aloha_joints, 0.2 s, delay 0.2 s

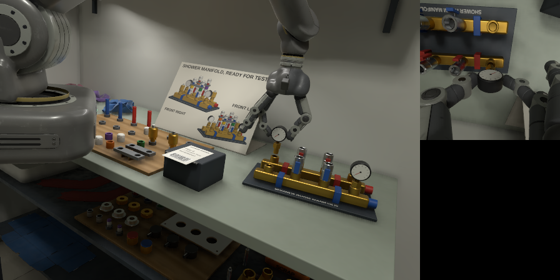R joints 11 39 30 91 -42 65 -128, 650 104 134, 1 -2 -100, -74 68 -2, 37, tips 0 -31 175, 30 98 176, 0 29 177, -30 98 176. Torso joints 755. Camera 172 -561 330, 36 88 -30, 93 -34 12
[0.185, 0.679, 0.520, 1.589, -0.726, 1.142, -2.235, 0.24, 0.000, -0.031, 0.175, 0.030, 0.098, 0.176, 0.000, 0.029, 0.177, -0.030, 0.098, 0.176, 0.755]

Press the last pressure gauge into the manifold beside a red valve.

[0.181, 0.683, 0.517, 1.590, -0.728, 1.134, -2.227, 0.15, 0.000, -0.008, 0.168, 0.030, 0.098, 0.176, 0.000, -0.005, 0.163, -0.030, 0.098, 0.176, 0.755]
